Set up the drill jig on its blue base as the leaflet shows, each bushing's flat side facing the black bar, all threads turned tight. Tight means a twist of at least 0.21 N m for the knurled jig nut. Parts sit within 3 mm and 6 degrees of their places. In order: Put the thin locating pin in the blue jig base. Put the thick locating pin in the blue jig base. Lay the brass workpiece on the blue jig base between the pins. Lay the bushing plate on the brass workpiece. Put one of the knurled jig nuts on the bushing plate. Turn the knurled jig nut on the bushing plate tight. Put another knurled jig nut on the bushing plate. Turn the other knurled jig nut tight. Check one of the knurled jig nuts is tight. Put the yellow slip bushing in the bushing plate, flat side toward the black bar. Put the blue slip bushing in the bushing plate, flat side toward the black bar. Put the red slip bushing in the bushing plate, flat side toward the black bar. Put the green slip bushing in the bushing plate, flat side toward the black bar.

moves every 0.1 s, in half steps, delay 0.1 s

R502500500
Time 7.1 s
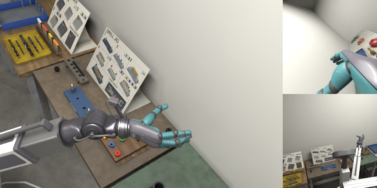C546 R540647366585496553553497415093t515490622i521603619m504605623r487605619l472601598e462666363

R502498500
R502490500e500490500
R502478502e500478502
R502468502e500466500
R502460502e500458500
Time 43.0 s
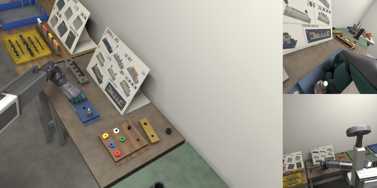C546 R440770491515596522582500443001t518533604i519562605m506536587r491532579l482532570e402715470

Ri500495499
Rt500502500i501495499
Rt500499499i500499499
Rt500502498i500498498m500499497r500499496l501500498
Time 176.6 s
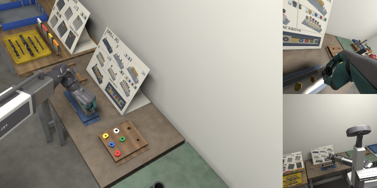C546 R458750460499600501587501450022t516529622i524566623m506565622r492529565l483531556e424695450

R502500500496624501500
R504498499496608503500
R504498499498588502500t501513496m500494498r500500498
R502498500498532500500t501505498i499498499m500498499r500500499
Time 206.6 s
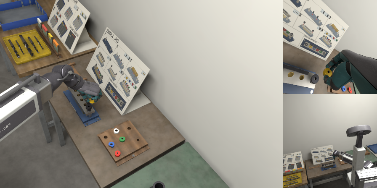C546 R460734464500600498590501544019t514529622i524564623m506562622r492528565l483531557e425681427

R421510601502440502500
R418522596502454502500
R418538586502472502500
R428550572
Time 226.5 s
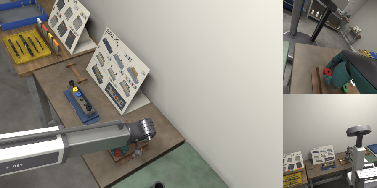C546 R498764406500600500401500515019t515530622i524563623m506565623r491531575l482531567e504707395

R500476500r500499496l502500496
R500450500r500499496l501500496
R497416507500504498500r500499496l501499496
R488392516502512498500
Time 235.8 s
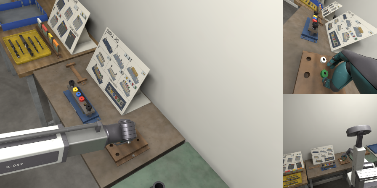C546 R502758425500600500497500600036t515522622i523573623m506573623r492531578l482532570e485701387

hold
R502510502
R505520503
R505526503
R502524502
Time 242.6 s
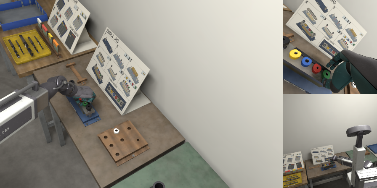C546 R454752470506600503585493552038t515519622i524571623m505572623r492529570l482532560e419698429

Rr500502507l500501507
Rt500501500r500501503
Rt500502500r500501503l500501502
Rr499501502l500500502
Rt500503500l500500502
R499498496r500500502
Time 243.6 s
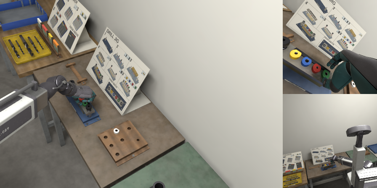C546 R453749470507600504585492552036t515522621i524573623m506573623r491531578l482532570e417694427

R505430509525500466500t500498501i500502500m500503500
R506432511531500455500t500495500i500506500m500506500
R506442511537500450500t500494500i500507500m500507500
R506458511537500452500
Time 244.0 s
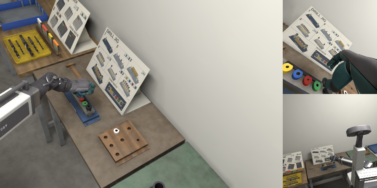C546 R455735472532592520579462548043t515519622i524577623m506577623r492531579l482532570e409694422

R506466511535500454500i500502500
R506472511533500454500
R505474509533500454500
R503480508530498461500
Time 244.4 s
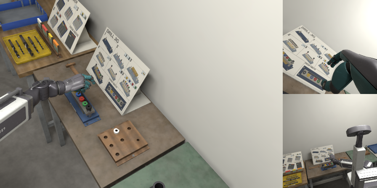C546 R457727475560570539561429535050t515516622i524580623m507580623r492531579l482532570e404705420

R503486506524498470500
R505494503513500482500
R504498501
hold
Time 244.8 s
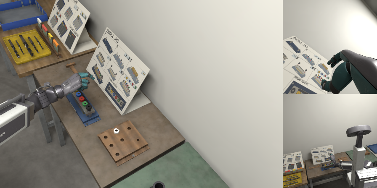C546 R457724477571552548546415525050t515515622i524580623m507580623r492531579l482532570e404711421

hold
hold
hold
hold
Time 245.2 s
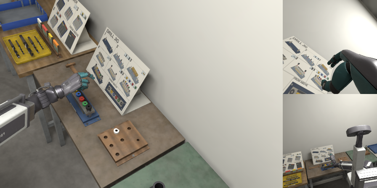C546 R457724477571552548546415525050t515515622i524580623m507580623r492531579l482532570e404711421

hold
R504500499
hold
hold
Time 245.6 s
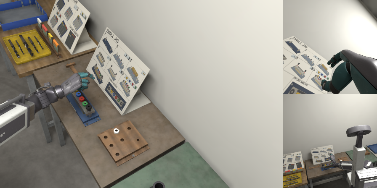C546 R457724477571552548546415525050t515515622i524580623m507580623r492531579l482532570e404711421

hold
hold
hold
hold
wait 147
done
